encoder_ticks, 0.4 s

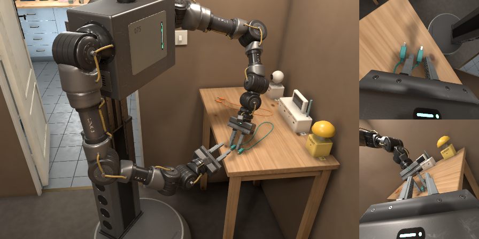R joints 4 6 -41 74 -28 29 23, 395 106 89, 38 91 17, 87 -29 -40, 30. L joints 70 45 -122 99 -31 1 -145, 394 243 16, -10 -42 -90, -98 22 0, 28. Torso joints 866. Base. Camera 721 -839 849, -41 74 -53, 87 49 0
2094,2120,1579,2888,1732,2374,2306,30,2843,2555,662,3169,1700,2055,397,28,866,0,0,2048

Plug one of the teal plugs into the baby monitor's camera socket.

2095,2119,1578,2887,1732,2374,2306,30,2847,2557,662,3175,1697,2054,399,0,867,0,0,2048
